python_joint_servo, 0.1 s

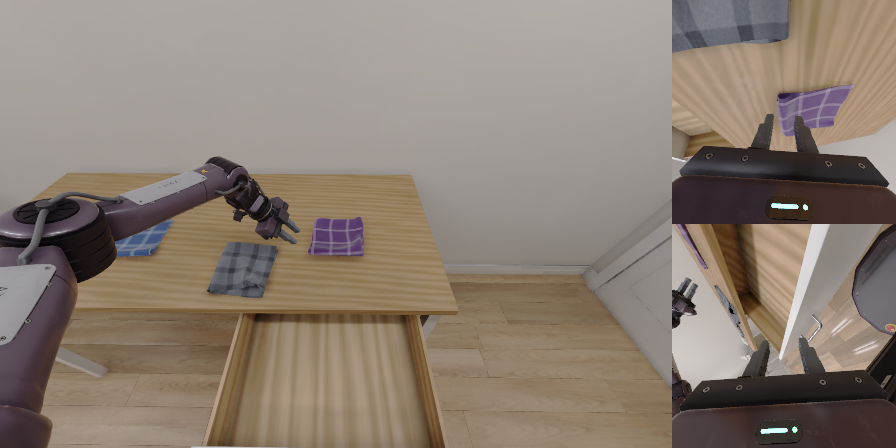R joints 3 75 -118 129 52 8 -59, 115 -118 854, 54 66 -53, -59 -16 -79, 42. L joints 85 28 -104 55 -51 29 22, 649 126 917, 10 -51 -85, 96 -17 22, 29. Torso joints 769. Base. Head 0 45. Camera 135 -1 1482, 70 0 -71, 0 -100 0
right.servo_j([0.045, 1.312, -2.055, 2.254, 0.907, 0.147, -1.026])
right.gripper.move(0.042)
left.servo_j([1.486, 0.484, -1.818, 0.960, -0.898, 0.506, 0.385])
left.gripper.move(0.029)
torso.move(0.769)
base.move(0.000, 0.000, 0.000)
head.move(-0.002, 0.786)

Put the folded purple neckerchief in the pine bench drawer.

right.servo_j([0.134, 1.435, -1.990, 2.394, 0.782, 0.008, -0.930])
left.servo_j([1.493, 0.420, -1.840, 0.871, -0.955, 0.554, 0.414])
left.gripper.move(0.035)
head.move(-0.001, 0.786)
